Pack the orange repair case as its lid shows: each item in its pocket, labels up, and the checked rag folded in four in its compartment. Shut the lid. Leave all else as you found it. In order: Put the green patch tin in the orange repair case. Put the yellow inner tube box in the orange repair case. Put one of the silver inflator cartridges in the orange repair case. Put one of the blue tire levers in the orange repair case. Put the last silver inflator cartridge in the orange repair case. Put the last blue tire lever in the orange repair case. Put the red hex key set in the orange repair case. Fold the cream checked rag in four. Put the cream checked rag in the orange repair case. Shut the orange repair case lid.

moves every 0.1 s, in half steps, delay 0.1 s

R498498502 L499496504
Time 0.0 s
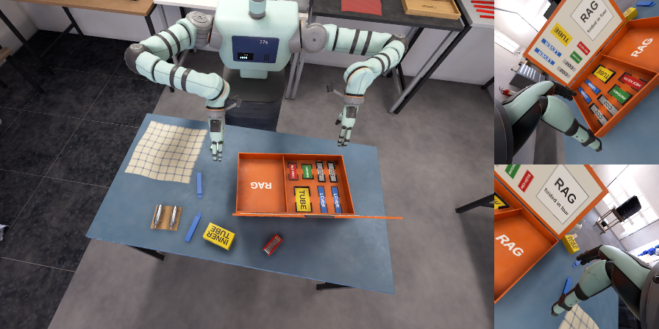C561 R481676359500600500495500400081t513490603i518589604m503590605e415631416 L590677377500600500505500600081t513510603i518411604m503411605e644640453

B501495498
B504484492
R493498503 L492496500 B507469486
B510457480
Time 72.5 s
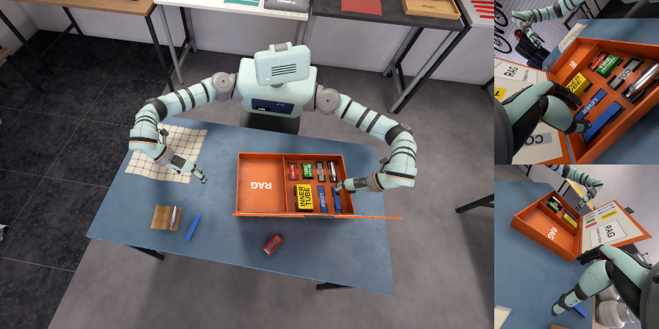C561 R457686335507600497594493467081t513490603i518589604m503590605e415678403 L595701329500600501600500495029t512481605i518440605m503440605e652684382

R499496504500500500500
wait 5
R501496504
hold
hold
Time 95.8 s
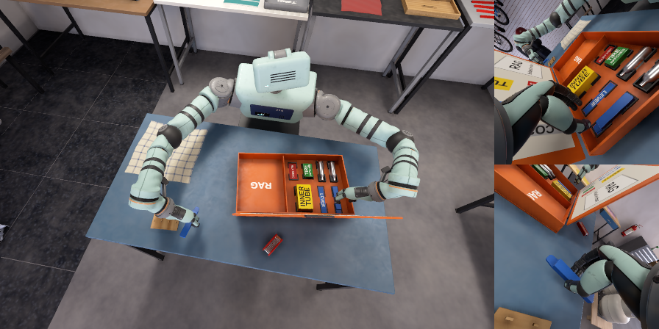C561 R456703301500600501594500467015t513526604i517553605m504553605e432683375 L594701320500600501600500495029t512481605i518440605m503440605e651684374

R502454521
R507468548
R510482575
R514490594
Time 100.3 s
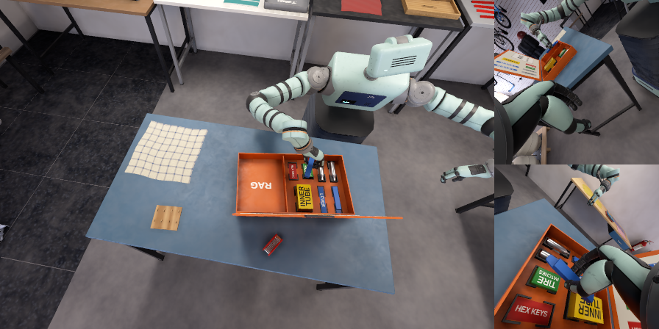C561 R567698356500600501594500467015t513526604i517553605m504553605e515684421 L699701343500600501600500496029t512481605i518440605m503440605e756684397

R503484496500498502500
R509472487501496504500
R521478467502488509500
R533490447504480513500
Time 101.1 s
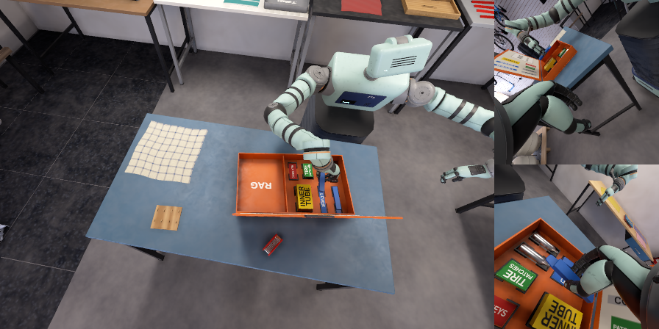C561 R576695339486599505598515488015t513526604i517553605m504553605e532678401 L699701342500600501600500496029t512481605i518440605m503440605e756684397

R527536458502482513500
R520552469500490508500
R510562482
R504564493t500516495m500492497
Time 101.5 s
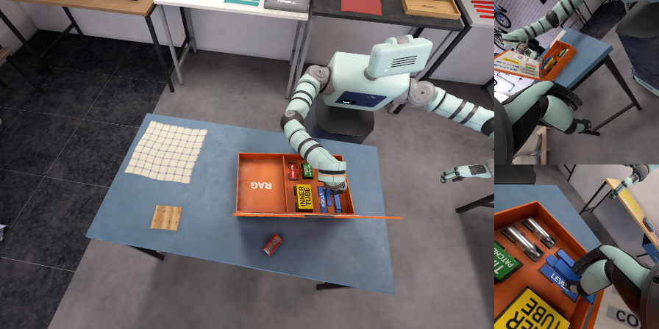C561 R581704330477597505597523500015t513526604i517553605m504553605e548678391 L699701343500600501600500496029t512481605i518440605m503440605e756684397

R500552500
R499536504
R499516504
Rt502518494i500489496m500493497
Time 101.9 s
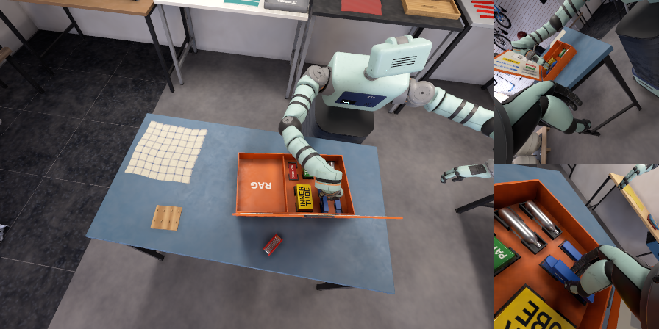C561 R581715329477597504597523500015t512525604i517552605m503553605e547685391 L699701343500600501600500496029t512481605i518440605m503440605e756684397

R499498504
hold
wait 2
R498502502498504500500
R498508502498506500500
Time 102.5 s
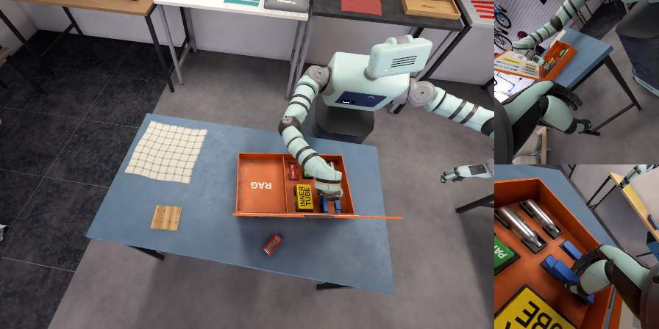C561 R581715329477597504597523500015t512525604i518552605m503553605e547686391 L699701343500600501600500496029t512481605i518440605m503440605e756684397

R497508504
R500506502
R500502500498500500500
R500500498
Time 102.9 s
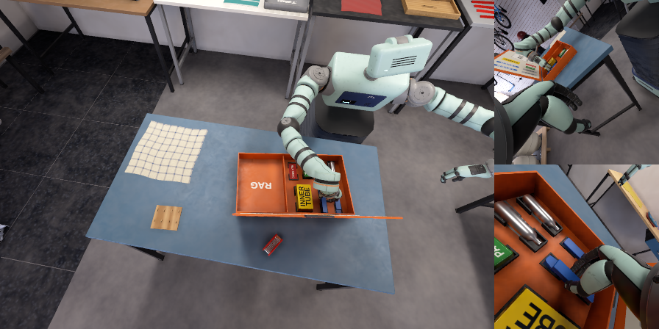C561 R581718329477597504597523497015t512525604i518552605m503553605e546688391 L699701343500600501600500496029t512481605i518440605m503440605e756684397

R500500502494498501500
R499500506490498500500
R501500504
R503498505497498495500
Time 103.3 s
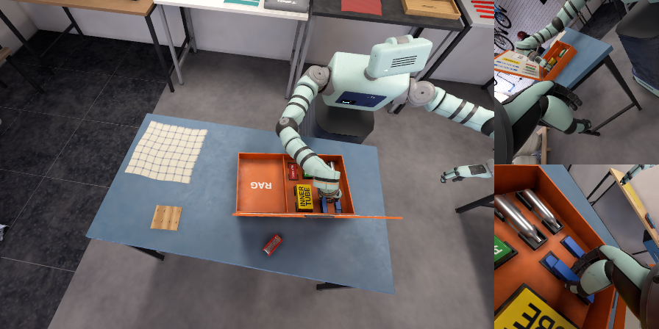C561 R581718328477597499597523497015t513525604i518552605m503553605e545689392 L699701343500600501600500496029t512481605i518440605m503440605e756684397

R499498504500500482500
R491500504500500467500
R491502504500500469500
R493502503498500479500
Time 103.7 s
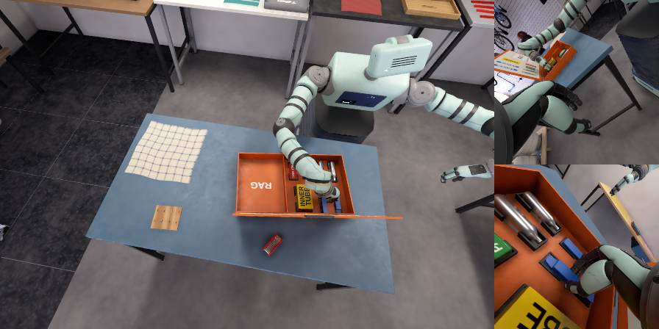C561 R582719328493600499600507498015t513525604i518552605m503553605e542692394 L699701343500600501600500496029t512481605i518440605m503440605e756684397

R495498503498500489500
R497498504
hold
R500498502
Rt501514496i500492498m500495498
Rt500505499i500497499m500498499
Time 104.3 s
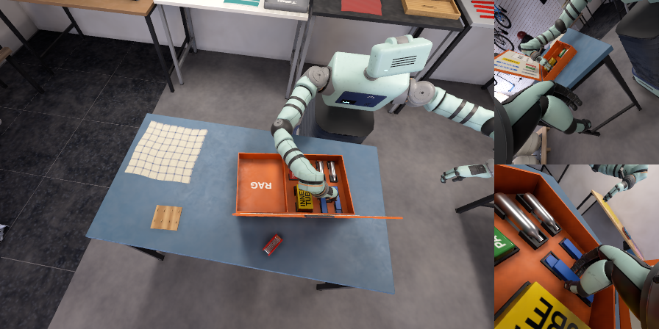C561 R581719328500600498600500498015t513525604i518552605m503553605e541695395 L699701343500600501600500496029t512481605i518440605m503440605e756684397

Rt500499500i500501500m500501500
Rt500499500i500501500m500501500
Rt500498500i500502500m500502500
Rt500498500i500502500m500503500
Rt500495500i500505500m500505500
Rt500495500i500506500
Rt500495500i500507500
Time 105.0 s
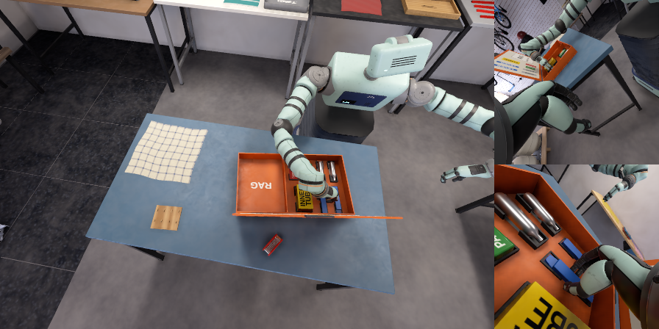C561 R581719328499600498600501498021t513522604i518555605m503557605e541694395 L699701343500600501600500496029t512481605i518440605m503440605e756684397

Rt500496500i499506500
R499496504
R497486504i499503501
R497474504t500501500i500499501
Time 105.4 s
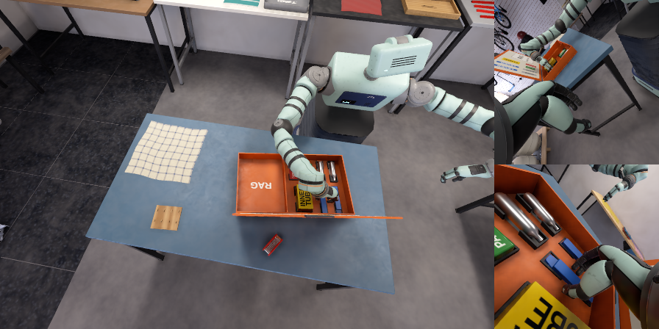C561 R581719328499600498600501498031t512517604i517562605m503559605e541694395 L699701343500600501600500496029t512481605i518440605m503440605e756684397

R497464504i501497500
R500454502t500502500
R500438502
R500424502
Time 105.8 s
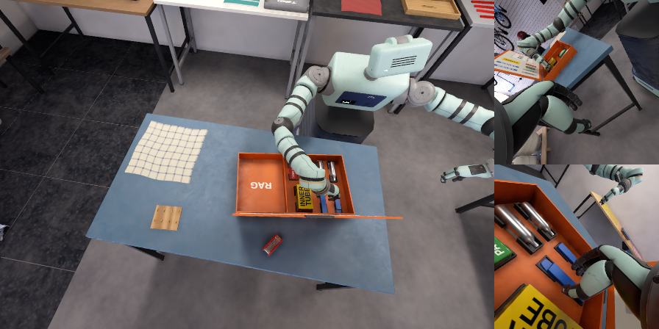C561 R581712328499600498600500498029t513518604i518560605m503559605e541690394 L699701343500600501600500496029t512481605i518440605m503440605e756684397

R499420504
R499430504
R499468504
R500508502
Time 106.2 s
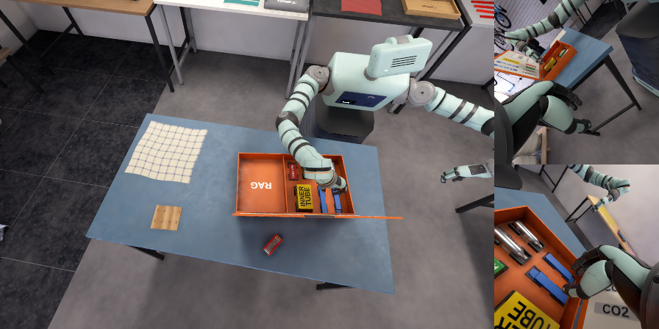C561 R581696328500600498600500498028t513519604i518560605m503559605e544680393 L699701343500600501600500496029t512481605i518440605m503440605e756684397

R500516502
hold
hold
hold
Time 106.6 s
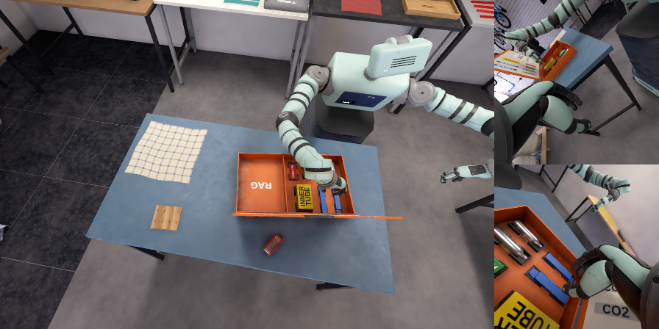C561 R581698328499600498600501498028t513519604i518560605m503559605e544681393 L699701342500600501600500496029t512481605i518440605m503440605e756684397

B500501499
B501505496
B502511491
R502498502 B502517485
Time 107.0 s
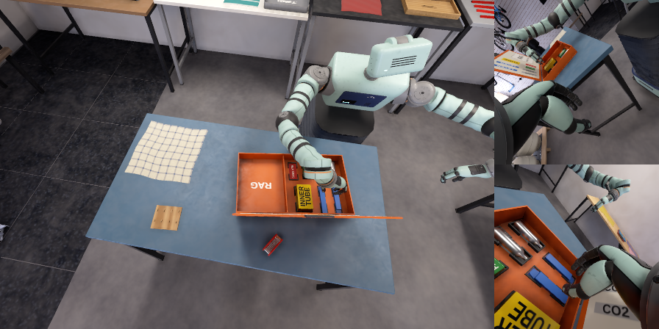C561 R581698328500600498600500497028t513519604i518560605m503559605e544681393 L698701342500600501600500495029t512481605i518440605m503440605e756684396

B503523480
B504528476
B505533472
B506539467
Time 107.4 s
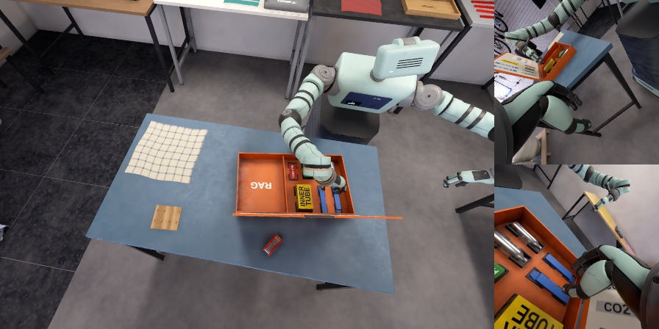C561 R581698330499600498600500491028t513519604i518560605m503559605e548681396 L699701336500600501599500489029t512481605i518440605m503440605e760684387

B507544463
B508548459
B509552456
B510555452
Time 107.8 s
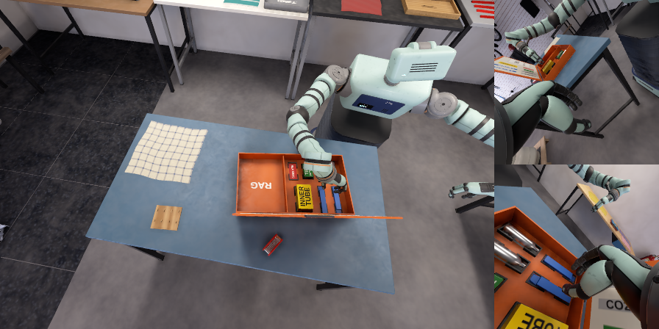C561 R582698331499600498598500480028t513519604i518560605m503559605e557681401 L700701325501600501598500478029t512481605i518440605m503440605e766684368

B510559449
B511563446
B512565444
B512567443
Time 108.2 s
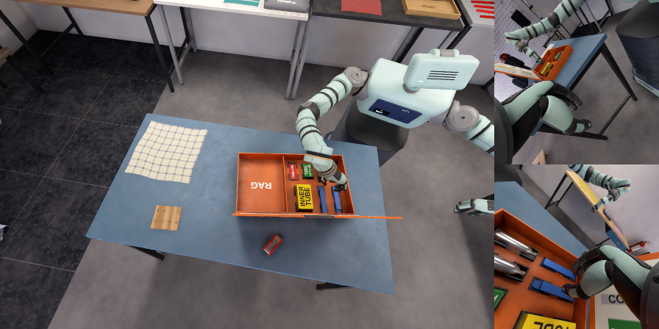C561 R583698333499600498594500465028t513519604i518560605m503559605e569681406 L699701309501600501593500463029t512481605i518440605m503440605e770684341

B513569441
B513570439
B513571438
B513572438
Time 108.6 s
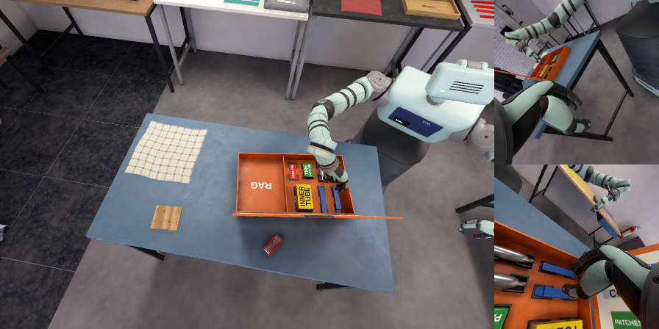C561 R585698335498600498586500449028t513519604i518560605m503559605e584681410 L694701290501600501585500447029t512481605i518440605m503440605e770684309

B513572439
B513571439
B513570440
B513568441
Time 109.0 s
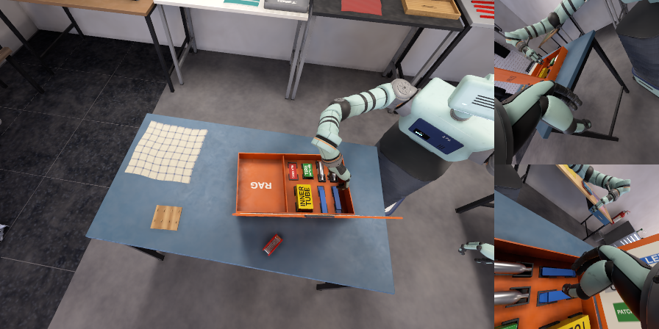C561 R587698337498600499575501433028t513519604i518560605m503559605e600681411 L686701272501600501573500432029t512481605i518440605m503440605e764684277

B513567443
B512564445
B511561447
B510558450
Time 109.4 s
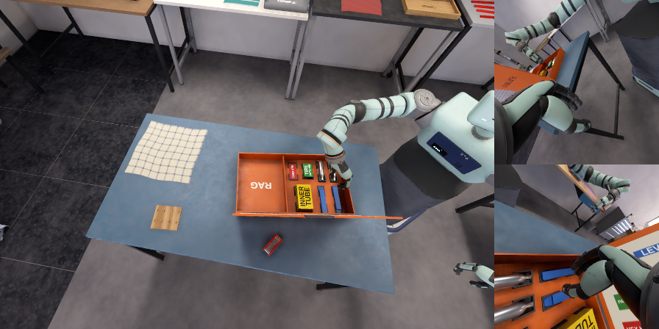C561 R589698339498600499562501421028t513519604i518560605m503559605e615681408 L675701257501600501560500420029t512481605i518440605m503440605e753684248

B509555453
B508551456
B508546460
B507542465
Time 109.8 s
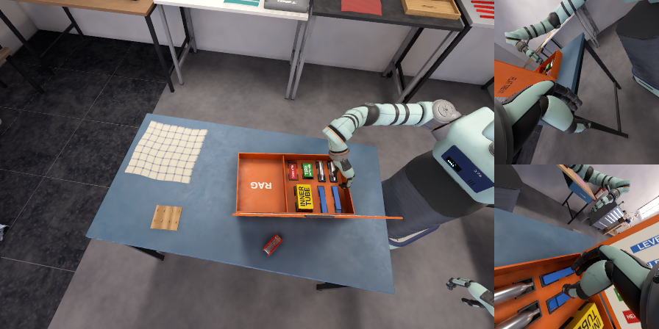C561 R591698340498600499550501413028t513519604i518560605m503559605e627681405 L665701246501600500548500412029t512481605i518440605m503440605e740684226

B506537469
B505531473
B504526477
B503521482
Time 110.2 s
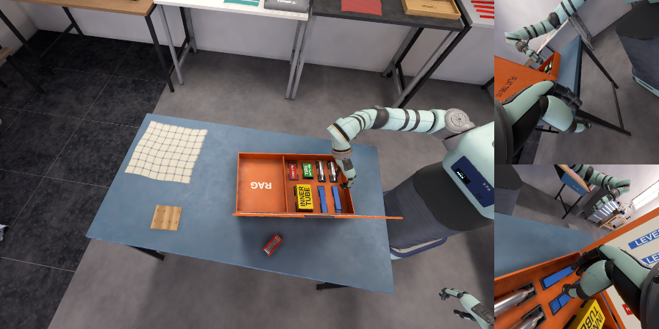C561 R593698340498600500541501409028t513519604i518560605m503559605e635681401 L656701239501600500539500408029t512481605i518440605m503440605e730684212

B502515487
B501509492
B501504496
B501504497
